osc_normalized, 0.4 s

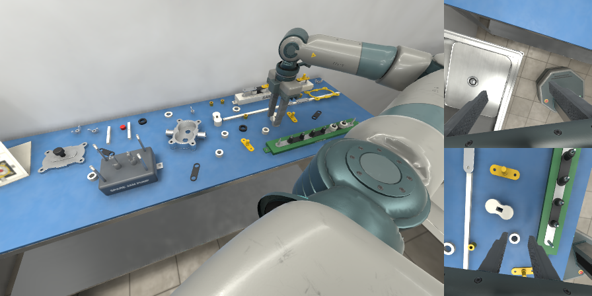R 354 -578 80, -1 -1 -100, -90 43 1, 43. L 451 474 307, 0 0 -100, 0 -100 0, 128. Base. Head -44 49. Camera 109 -54 531, 46 -45 -76, -70 -72 0

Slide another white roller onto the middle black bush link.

[0.038, 0.040, -0.076, 0.000, 0.000, 0.000, 0.33, -0.002, 0.001, 0.001, 0.000, 0.000, 0.000, -1.00, 0.000, 0.000, 0.000, 0.000, 0.000]
